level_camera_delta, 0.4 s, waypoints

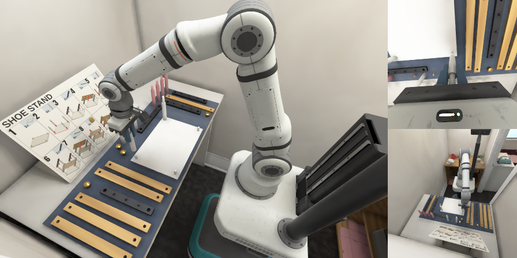R -205 548 451, -1 100 0, -37 0 -93, 18. Base. Camera 1572, 4 74 67, 100 -6 0

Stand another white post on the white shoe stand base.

R499528500501500501492 B500500500
